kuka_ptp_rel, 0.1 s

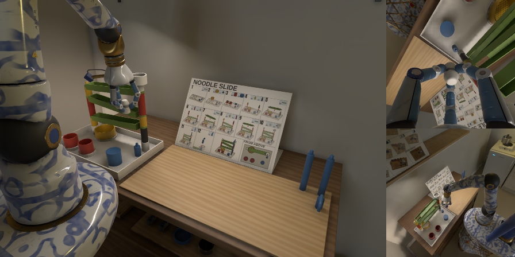R joints -25 7 -7 121 0 43 8, 433 121 240, 14 3 -99, 98 17 15, 21, tips 0 -19 146, 16 9 146, -16 9 145. Torso joints 571. Base. Camera -151 -484 554, 78 45 -44, 50 -87 0

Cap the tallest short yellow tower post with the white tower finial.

PTP_REL {A1 -3.19, A2 1.35, A3 -0.49, A4 -2.86, A5 0.16, A6 1.54, A7 1.75}
GRIP(6.2)
